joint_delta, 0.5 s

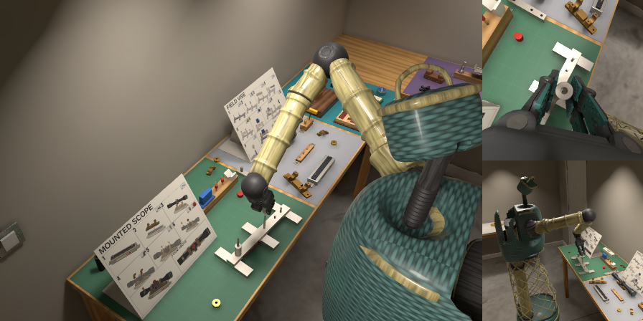R joints 114 38 41 131 78 82 -7, 534 -257 167, 5 -48 -87, -99 -10 0, 24. Torso joints 831. Base. Camera 46 705 1347, 39 -63 -66, -85 -53 1

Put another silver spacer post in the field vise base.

R491500496497489492504477 B500500500
